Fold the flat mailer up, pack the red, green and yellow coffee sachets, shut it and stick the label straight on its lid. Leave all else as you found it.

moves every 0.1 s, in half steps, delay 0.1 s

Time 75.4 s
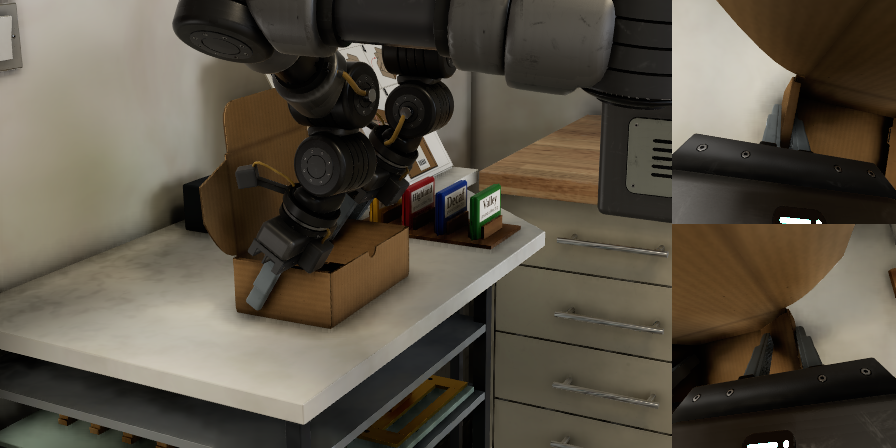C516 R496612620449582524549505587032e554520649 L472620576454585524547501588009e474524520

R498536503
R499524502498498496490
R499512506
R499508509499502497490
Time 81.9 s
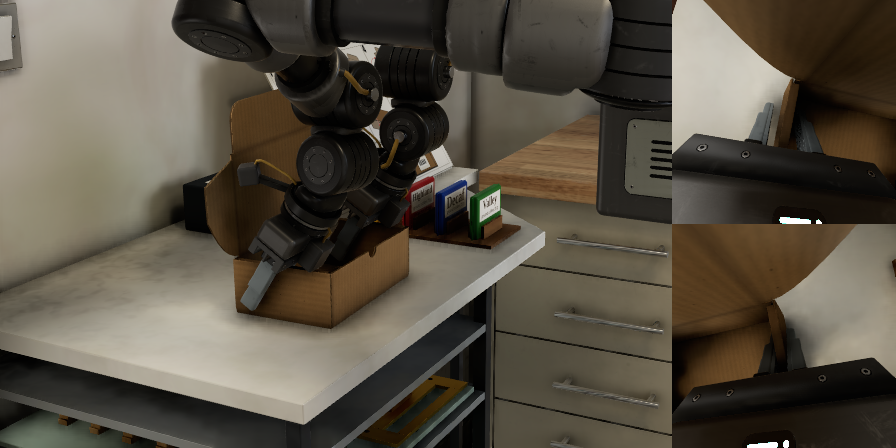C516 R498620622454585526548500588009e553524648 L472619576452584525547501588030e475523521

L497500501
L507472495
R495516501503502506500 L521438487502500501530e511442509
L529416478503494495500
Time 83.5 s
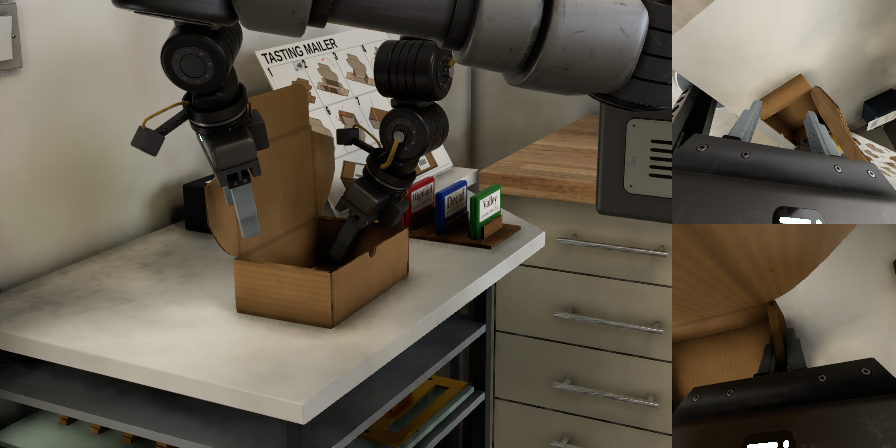C516 R497620622454585526548500588009e553524648 L470587558515592537463470588060e470512472

L430488529516456445500
L427490534516456445500
L425490537516458445500
L432496546517460447500
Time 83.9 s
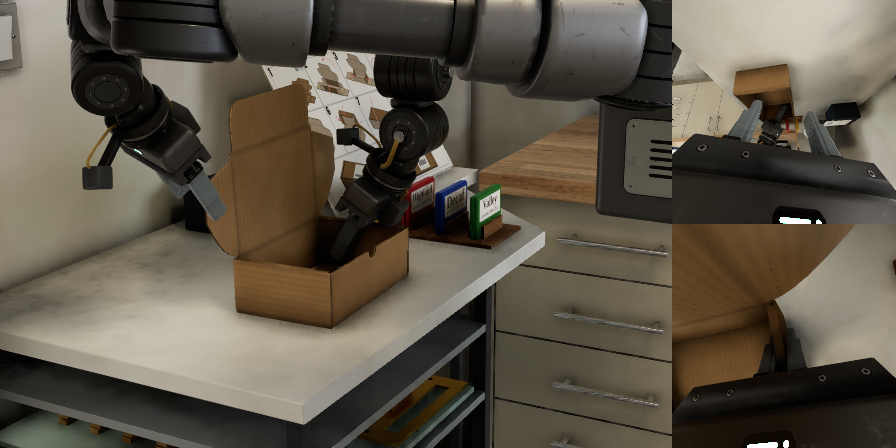C516 R497620622454585526548500588009e553524648 L457584563534576554429483569060e469520472

L444506557515462451500
L476524565509474468500
L510534563505488487500
L529526538
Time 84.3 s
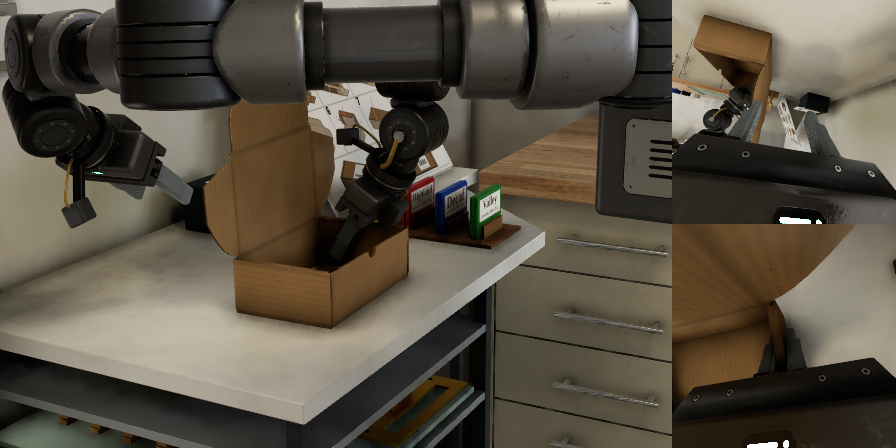C516 R497620622454585526548500588009e553524648 L447584573541558570413504548060e467531481

L529512503
L529502482
L533502482
L537500492
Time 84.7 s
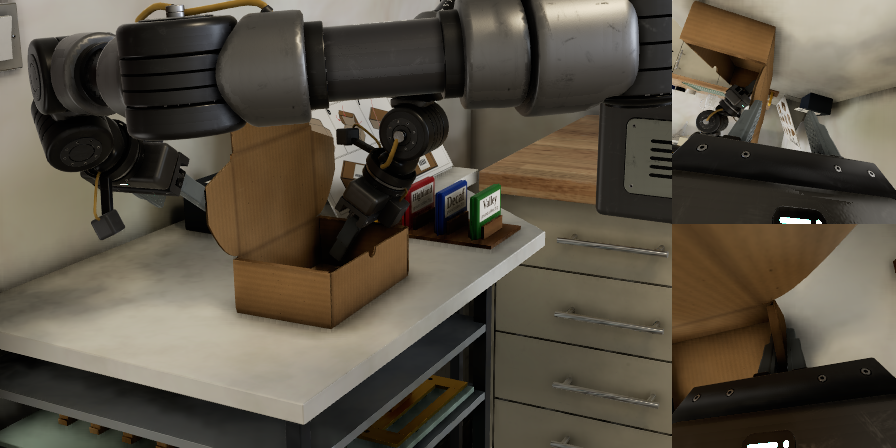C516 R497620622454585526548500588009e553524648 L453587576541557571412504547060e468536478

L540498498
L541500505e503504479
L541500512e500502488
L539502520
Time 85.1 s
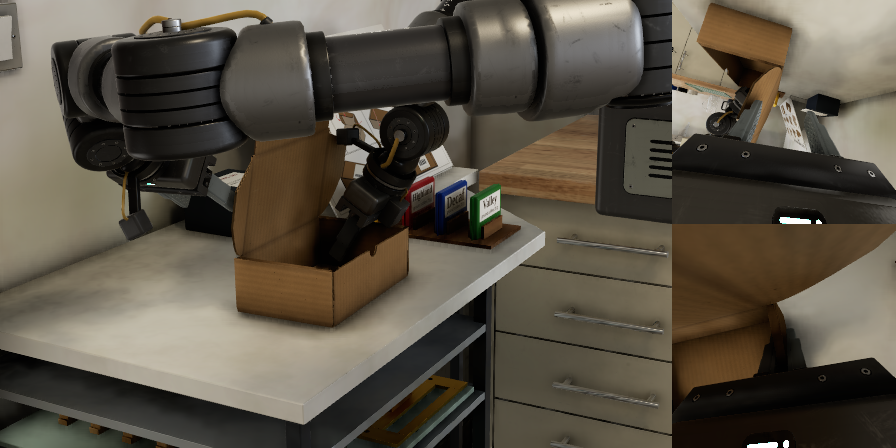C516 R497620622453585525547501588009e553524649 L461587575540557571412503547060e468537471

L535502527
L527500534
L518500536
L510502538
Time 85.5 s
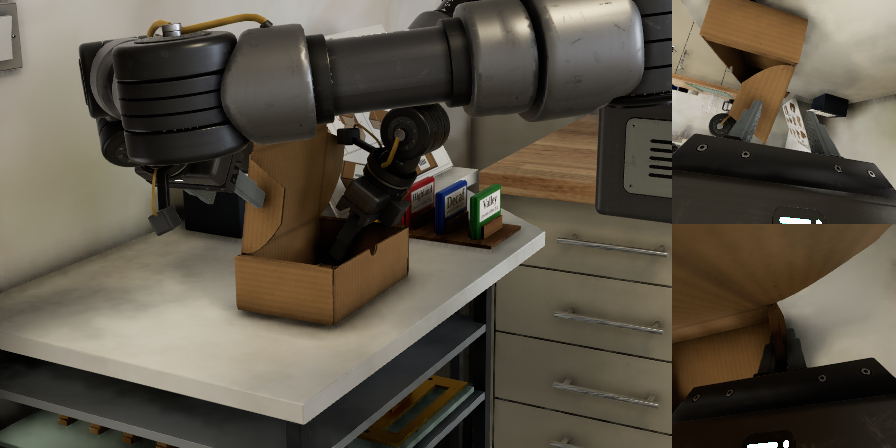C516 R497620622453585524547501588009e554524649 L468587579541557571412504547060e468538472

L503504539
L495504536
L491502532500500500485
R496516502 L494502522
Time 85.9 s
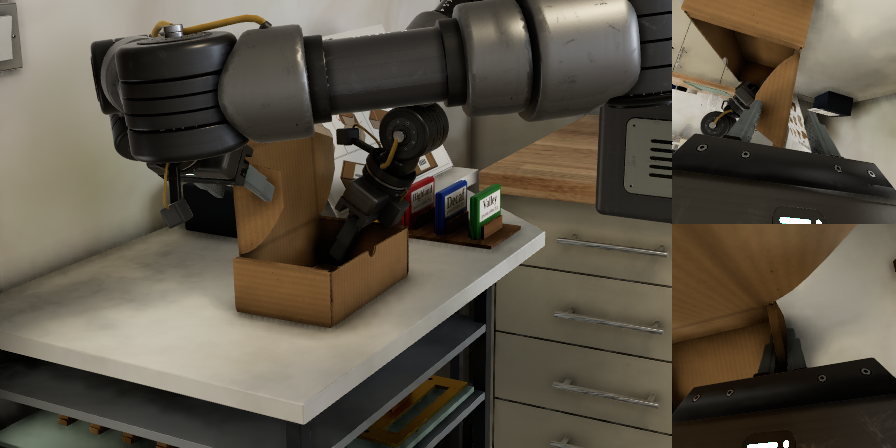C516 R497620622454585526548500588009e553524648 L469587586541557571412504548060e468539478

L500502512500498500470
L502504504
L502502501500500500483
L503502502
